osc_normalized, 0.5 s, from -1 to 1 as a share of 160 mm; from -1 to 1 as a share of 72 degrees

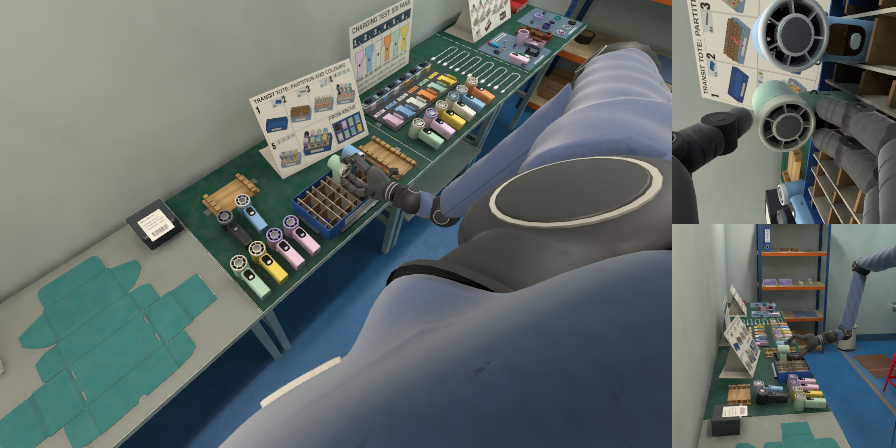R 654 -558 932, 97 9 -24, -24 -3 -97, 54, tips 0 -39 176, 15 37 178, -15 38 178. Base. Camera 108 -56 1720, 43 -35 -83, -64 -77 0

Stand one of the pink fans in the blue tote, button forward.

[-0.082, 0.027, 0.019, -0.006, 0.025, 0.000, 0.27, 0.000, 0.000, 0.000, 0.000, 0.000, 0.000, 0.000, 0.000, 0.000, 0.000, 0.000, 0.000]
